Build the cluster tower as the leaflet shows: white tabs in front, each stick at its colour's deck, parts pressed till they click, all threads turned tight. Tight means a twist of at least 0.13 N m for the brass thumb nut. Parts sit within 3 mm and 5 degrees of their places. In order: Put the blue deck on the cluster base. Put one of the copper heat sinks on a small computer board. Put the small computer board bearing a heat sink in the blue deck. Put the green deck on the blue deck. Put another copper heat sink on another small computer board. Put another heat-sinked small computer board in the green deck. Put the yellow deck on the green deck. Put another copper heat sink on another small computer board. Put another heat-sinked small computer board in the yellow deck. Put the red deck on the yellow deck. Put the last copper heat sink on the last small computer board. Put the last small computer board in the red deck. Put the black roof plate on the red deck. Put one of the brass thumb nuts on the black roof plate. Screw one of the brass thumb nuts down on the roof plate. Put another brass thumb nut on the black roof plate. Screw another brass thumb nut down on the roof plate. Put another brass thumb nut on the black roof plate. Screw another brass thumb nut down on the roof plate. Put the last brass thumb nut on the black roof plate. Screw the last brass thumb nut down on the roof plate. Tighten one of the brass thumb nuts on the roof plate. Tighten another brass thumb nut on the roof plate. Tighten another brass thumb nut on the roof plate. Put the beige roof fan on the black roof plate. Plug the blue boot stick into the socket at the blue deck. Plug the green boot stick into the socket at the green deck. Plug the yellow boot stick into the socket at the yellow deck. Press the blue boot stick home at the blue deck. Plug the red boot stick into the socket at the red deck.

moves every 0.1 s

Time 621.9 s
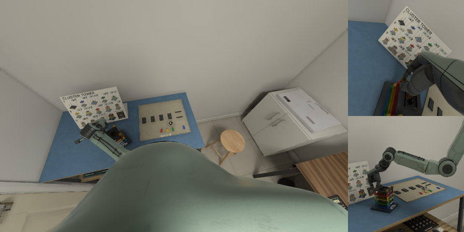C558 R373699337500600500447500585007t520538648i521574649m508553576r486551567e463659268

R500500500500468501500
R500500500499469501500
R500500500499469500500
R500500500500468500500
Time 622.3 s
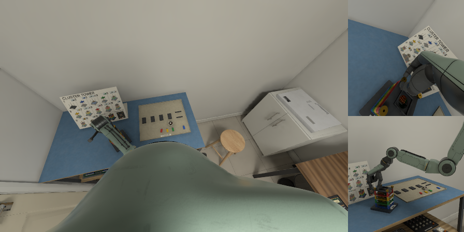C558 R373699337500600500414500551007t520538648i521574649m508553576r486551567e465659272

R500500500500468501500
R500500500499467501500i500498500
R501500500499466500500
R501500501499465500500t499499500i500498499
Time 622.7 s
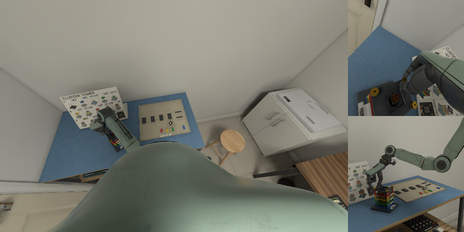C558 R372699337499600501400499503005t521539648i521574650m508553576r486552567e463655280

R501501501499464500500t499501500m500499513r500497512
R500500500499463500500t500507498i501493498m500499510r500497509
R500499500499463499500t501512497i502488497m500500503r500499503
R500499500499474499500m500500496
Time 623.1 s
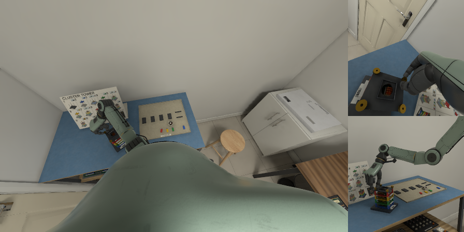C558 R372699337499600501414500450003t520541647i521573649m508552585r487549576e454644293

Rr500500497
R501499499500510500500t500510497m500500496r500501497
R501500499500527500500t500511497r500501497
R501500499500535500500m500500496r500501497
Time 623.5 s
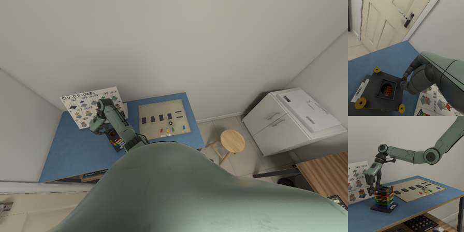C558 R372699337500600500409500459003t520541648i522573649m508552579r487550571e456647291

R501500500500536500500m500501497r500501497
R500500500500536500500
R500500500500535500500
R500500500500534501500t503510497i501489496m500501499r500501499
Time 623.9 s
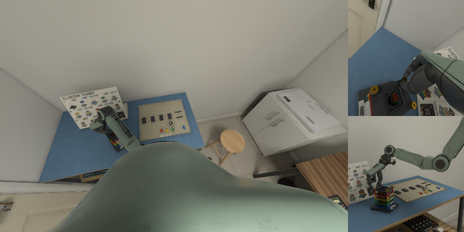C558 R373699337500600499401500512003t518541648i522572649m508553577r486551568e463655279

R500500500500533501500
R500500500501532500500
R500499500501531500500
R500499500500531500500
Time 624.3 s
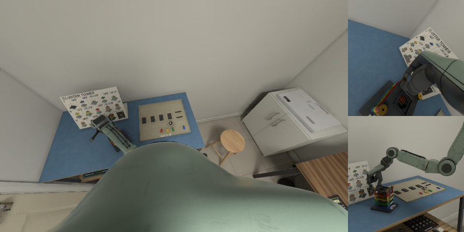C558 R373699337499600500418500557004t519541648i521572649m508554576r486552568e466659271

R500500500500531500500
R500500500500532499500
R500499500500532499500t504511497i502490497
R500499500500532499500
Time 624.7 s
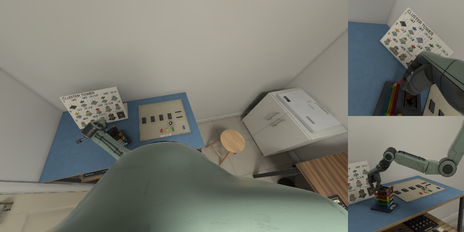C558 R373699337499600499454500589004t519540648i521572649m508554576r486552568e462659267

R500500500500533500500
R500500500500535500500
R499499500500536499500
R499500500500537499500
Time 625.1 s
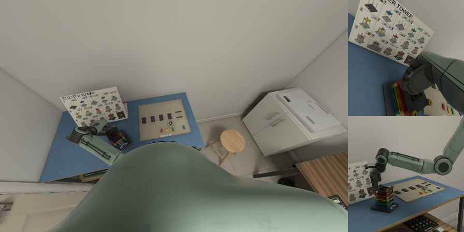C558 R373699337499600500505500600004t520540648i522572649m508554576r486552568e452654268

R499500500500538499500
R499499501499539499500
R500499501499521499500t502506499i500495499
R500500501499489499500t501500500i500499500
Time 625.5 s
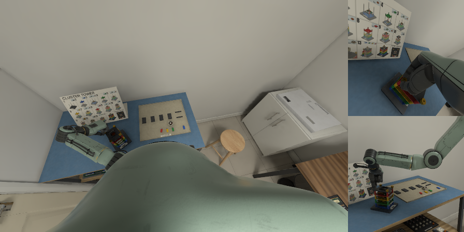C558 R373699337499600500551500586004t519540648i522572649m508554576r486552568e439645272

R500500500500468500500i500501500
R501500500500462500500t500499500
R502500500500461500500i500501500
R501501500500461500500
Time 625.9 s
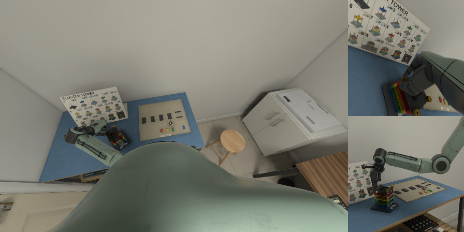C558 R372699337500600500501500600007t520538648i522573649m508554576r486552568e452654268

R500501500500463500500
R500501500500465501500t500500499
R501500500500466501500
R501500500500467501500i500499499
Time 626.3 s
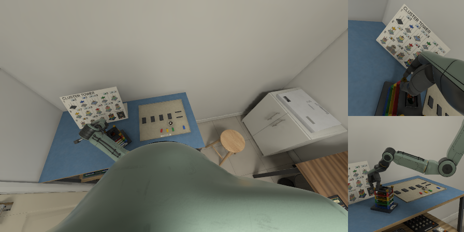C558 R373699337500600500450500587007t520538648i522574649m508554576r486552568e462659267

R500500500499468501500
R500501500499468501500
R500500500500468501500
R500500500500468501500
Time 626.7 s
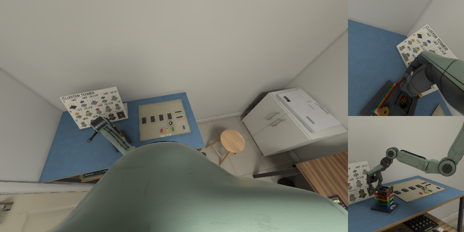C558 R373699337500600501416500554007t520538647i522574649m508554576r486552568e466659271

R500500500499468500500i501498500
R501500500499467500500
R501500500499466501500t500499501
R501500500499465501500i500498500
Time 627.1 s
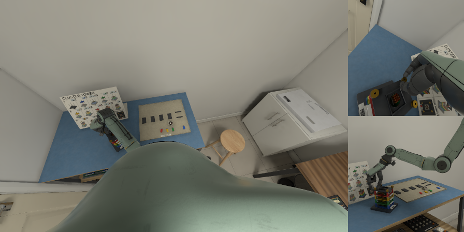C558 R373699337500600501401500514006t520539647i522574649m508554576r486552568e463655280

R501500501499464500500i499501500m499498514r500497512
R500500500499463500500t500505499i499496499m499498511r500497510
R500500500499462500500t501510497i501491497m500500504r500499504
R500499500499468500500t500511497i501489497m500500496r500500497
